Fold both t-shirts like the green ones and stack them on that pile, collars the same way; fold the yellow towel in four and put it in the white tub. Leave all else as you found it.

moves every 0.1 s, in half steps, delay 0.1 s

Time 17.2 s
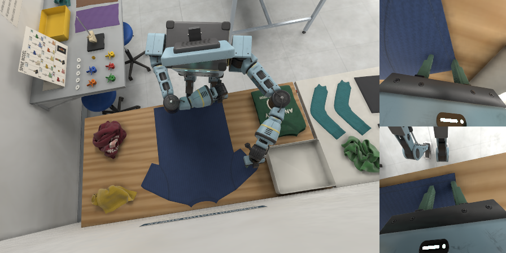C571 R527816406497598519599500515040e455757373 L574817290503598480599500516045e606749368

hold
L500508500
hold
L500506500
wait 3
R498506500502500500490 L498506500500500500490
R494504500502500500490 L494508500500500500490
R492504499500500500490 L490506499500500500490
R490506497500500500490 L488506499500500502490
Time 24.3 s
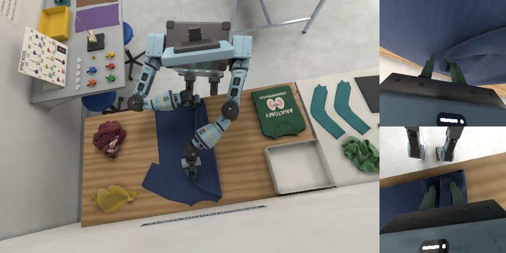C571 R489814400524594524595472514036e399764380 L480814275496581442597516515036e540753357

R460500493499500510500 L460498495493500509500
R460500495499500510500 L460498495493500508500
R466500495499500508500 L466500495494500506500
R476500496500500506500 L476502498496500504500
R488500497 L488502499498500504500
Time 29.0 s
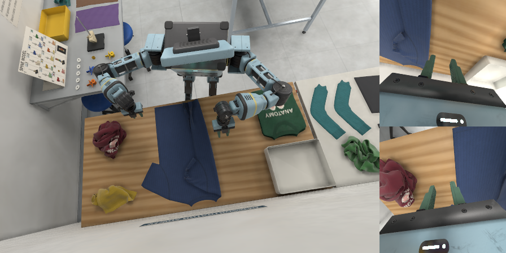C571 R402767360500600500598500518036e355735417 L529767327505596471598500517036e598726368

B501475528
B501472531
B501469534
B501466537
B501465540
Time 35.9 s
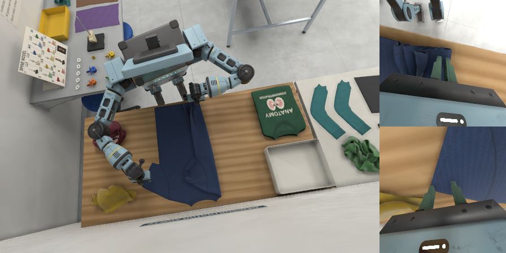C571 R407811266502598480599500514039e353751332 L490815402499599510599500514008e565753415

L506502502
L514502502
L518502501
L518502501
L516502500
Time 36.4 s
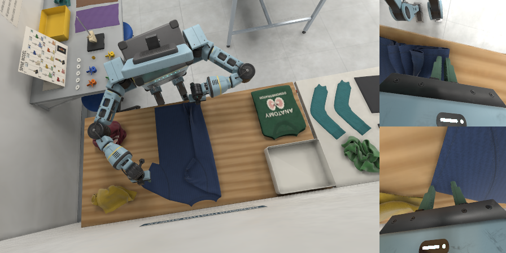C571 R407811266502598480599500514039e353751332 L493815402499599510599500514008e567753418

L516502502
L516504502
L516504500
L518502501
L518502501
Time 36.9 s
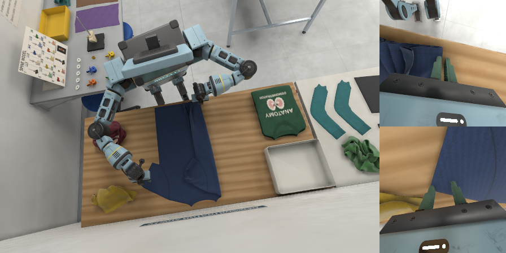C571 R407811266502598480599500514039e353751332 L497816402499599510599500514008e570752423

L516502500
L515502500
L510502501
hold
L500500500
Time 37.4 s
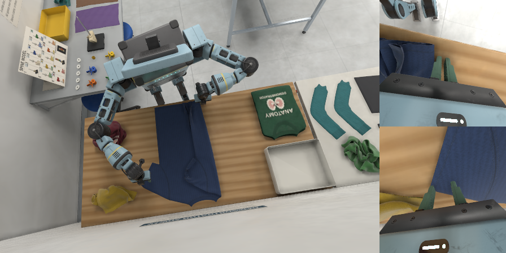C571 R407811266502598480599500514039e353751332 L501817403499599510599500514008e572752428

hold
L500496500500500500526
L499476498
L498456493
L495446488502500501500
L492446483504500501500
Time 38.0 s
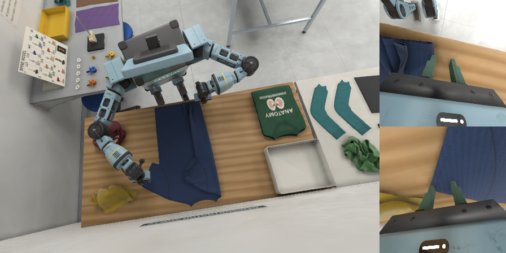C571 R407811266502598480599500514039e353751332 L501812402499599510599500514034e572749427

L480460480504500501500
L464476480504500501500
L446484479504500501500e462490434
L430488477504500501500e450492423
L415490477504500501500e434498414
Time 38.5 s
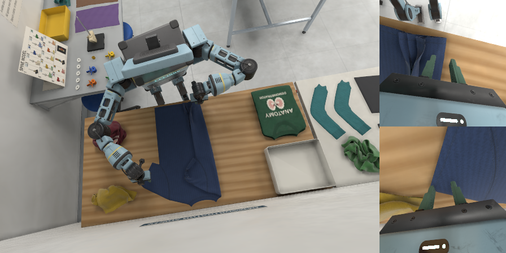C571 R407811266502598480599500514039e353751332 L493802397498599514599500514034e566744416

L406492479504500501500e424500413
L403494482504500501500
L402494486504500501500
L408496490504500501500
L413500491504500501500
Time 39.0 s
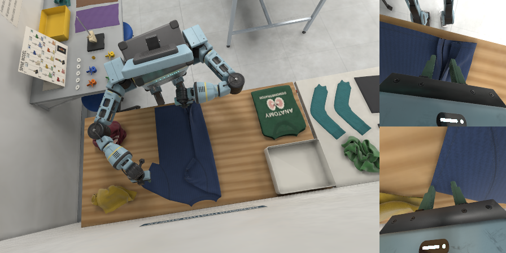C571 R407811266502598480599500514039e353751332 L468800391498598517599500514034e546744394

L419504495
L422508496
L426514497499500502500
L426520499
L426526499e425510480
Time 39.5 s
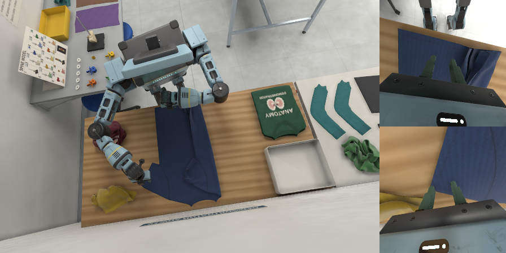C571 R407811266502598480599500514039e353751332 L446801390498598519599500514034e524747382

L425530501
L425532503
L427536503
L444530501
L462520502
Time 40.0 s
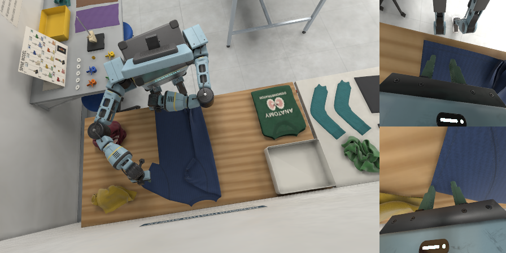C571 R407811266502598480599500514039e353751332 L426810390497598519599500514034e504751378

L481510501
L494504500
hold
hold
R500504500 L500502500
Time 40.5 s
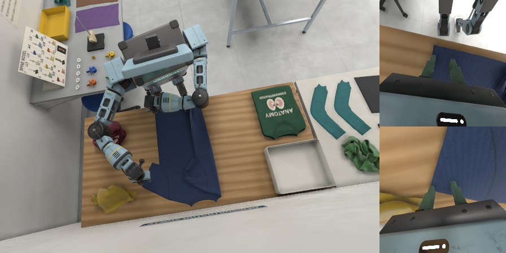C571 R407811266502598480599500514039e353751332 L420813390497598519599500514034e499753378

R499522498 L499514502
R500538494501500498500 L497528505502500501500
R499532496 L497524505
R501516498 L499512502
R501508498500500500497
